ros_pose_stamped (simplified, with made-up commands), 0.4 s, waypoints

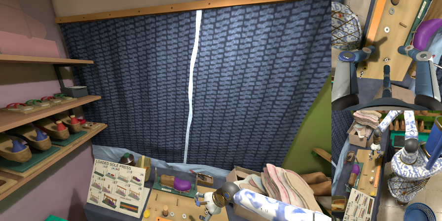R 347 -147 912, 30 25 -92, 83 -55 13, 58, tips 0 -38 146, 32 19 146, -32 19 147. Base. Head -13 21. Camera 30 130 1633, 91 -21 -36, -22 -97 0
pose: {position: {x: 0.3473, y: -0.1466, z: 0.9125}, orientation: {x: -0.857, y: -0.474, z: -0.197, w: 0.036}}
gripper: {position: 0.0582}
thumb: {thumb_x: 0.0000, thumb_y: -0.0377, thumb_z: 0.1464}
index: {index_x: 0.0317, index_y: 0.0186, index_z: 0.1464}
middle: {middle_x: -0.0320, middle_y: 0.0185, middle_z: 0.1467}
base: {forward: 0.0000, left: 0.0000, turn_left: 0.000}
head: {pan: -0.225, tilt: 0.370}

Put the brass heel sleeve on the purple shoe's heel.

pose: {position: {x: 0.2880, y: -0.2024, z: 0.8652}, orientation: {x: -0.872, y: -0.455, z: -0.179, w: 0.029}}
gripper: {position: 0.0590}
thumb: {thumb_x: 0.0000, thumb_y: -0.0370, thumb_z: 0.1463}
index: {index_x: 0.0322, index_y: 0.0190, index_z: 0.1465}
middle: {middle_x: -0.0325, middle_y: 0.0190, middle_z: 0.1467}
